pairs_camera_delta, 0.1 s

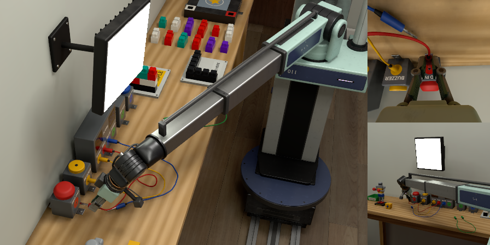R -270 249 1689, -54 56 63, -24 62 -75, 13. Base. Camera 2120, 4 -77 -64

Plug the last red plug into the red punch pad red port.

position x=-15 y=-2 z=+2 grip=-13 | base forward=+0 left=+0 turn_left=+0.0
